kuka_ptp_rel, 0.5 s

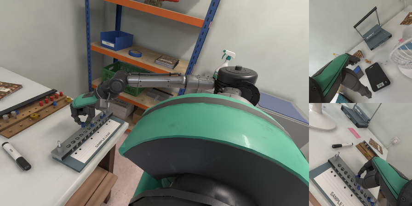R joints 90 111 -90 126 87 -37 0, 422 -402 827, 5 2 -100, 96 27 5, 0, tips 15 37 124, 16 59 125, 7 45 63, -10 43 56, -22 42 51. L joints 103 53 -45 106 73 -108 41, 515 242 1132, 0 0 -100, -100 0 0, 96, tips 15 12 123, 21 -106 124, 4 -106 125, -13 -107 122, -28 -104 102. Torso joints 166. Base. Head -72 30. Camera 128 -86 1227, 15 -82 -55, -93 -31 21

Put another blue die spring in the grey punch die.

R: PTP_REL {A1 -0.55, A2 0.27, A3 -1.64, A4 -0.49, A5 2.98, A6 1.80, A7 -6.10}
